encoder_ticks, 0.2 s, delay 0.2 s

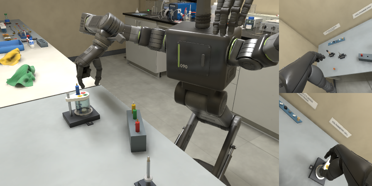R joints 116 48 -92 115 -110 93 -96, 499 -205 172, 2 -1 -100, 94 -33 2, 22, tips 15 21 124, 15 73 126, 6 43 72, -10 41 62, -22 40 57. L joints 141 49 -80 97 98 -106 49, 417 237 408, 0 0 -100, -100 0 0, 96, tips 15 12 123, 21 -106 124, 4 -106 125, -13 -107 122, -28 -104 102. Torso joints 224. Base. Camera 1008 434 504, -71 -57 -42, -62 78 -1
3372,2599,1000,3362,792,3102,954,22,15,21,124,15,73,126,6,43,72,-10,41,62,-22,40,57,3656,2610,1143,3153,3159,844,2610,96,15,12,123,21,-106,124,4,-106,125,-13,-107,122,-28,-104,102,224,0,0,2048

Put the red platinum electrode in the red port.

3362,2409,991,3300,801,3131,1081,23,15,21,124,15,73,126,6,43,74,-10,41,65,-22,39,58,3657,2610,1143,3154,3160,844,2610,96,15,12,123,21,-106,124,4,-106,125,-13,-107,122,-28,-104,102,224,0,0,2048
